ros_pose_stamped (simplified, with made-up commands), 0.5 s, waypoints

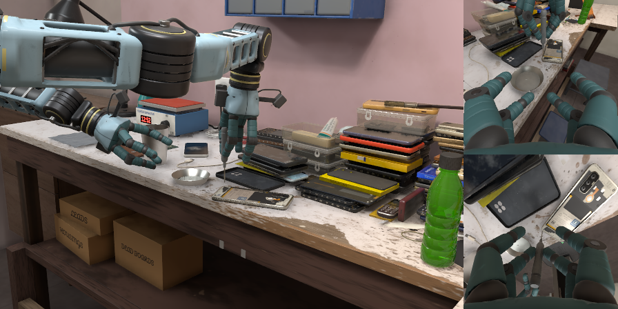R 609 -199 795, -6 13 -99, -52 -85 -8, 44, tips 19 -30 131, 19 30 131, -19 10 129, -19 -14 131. L 514 -62 778, 52 -74 -42, -82 -57 0, 87, tips 19 52 131, 19 -51 131, -19 -18 131, -19 18 131. Camera -100 -897 1070, 68 68 -27, 71 -71 1
right_pose: {position: {x: 0.6093, y: -0.1991, z: 0.7953}, orientation: {x: -0.961, y: 0.267, z: 0.045, w: 0.053}}
right_gripper: {position: 0.0437}
right_thumb: {thumb_x: 0.0187, thumb_y: -0.0300, thumb_z: 0.1313}
right_index: {index_x: 0.0186, index_y: 0.0299, index_z: 0.1313}
right_middle: {middle_x: -0.0186, middle_y: 0.0095, middle_z: 0.1287}
right_ring: {ring_x: -0.0186, ring_y: -0.0143, ring_z: 0.1311}
left_pose: {position: {x: 0.5138, y: -0.0620, z: 0.7775}, orientation: {x: 0.749, y: -0.390, z: 0.476, w: 0.248}}
left_gripper: {position: 0.0865}
left_thumb: {thumb_x: 0.0186, thumb_y: 0.0515, thumb_z: 0.1309}
left_index: {index_x: 0.0186, index_y: -0.0512, index_z: 0.1309}
left_middle: {middle_x: -0.0186, middle_y: -0.0184, middle_z: 0.1310}
left_ring: {ring_x: -0.0186, ring_y: 0.0180, ring_z: 0.1311}

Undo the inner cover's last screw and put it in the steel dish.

right_pose: {position: {x: 0.5879, y: -0.2032, z: 0.7940}, orientation: {x: -0.606, y: 0.792, z: 0.005, w: 0.074}}
right_gripper: {position: 0.0439}
right_index: {index_x: 0.0186, index_y: 0.0301, index_z: 0.1312}
right_middle: {middle_x: -0.0186, middle_y: -0.0051, middle_z: 0.1218}
right_ring: {ring_x: -0.0186, ring_y: 0.0039, ring_z: 0.1232}
left_pose: {position: {x: 0.5138, y: -0.0619, z: 0.7775}, orientation: {x: 0.749, y: -0.389, z: 0.476, w: 0.248}}
left_gripper: {position: 0.0864}
left_thumb: {thumb_x: 0.0186, thumb_y: 0.0512, thumb_z: 0.1311}
left_index: {index_x: 0.0186, index_y: -0.0511, index_z: 0.1309}
left_middle: {middle_x: -0.0186, middle_y: -0.0184, middle_z: 0.1304}
left_ring: {ring_x: -0.0186, ring_y: 0.0184, ring_z: 0.1304}
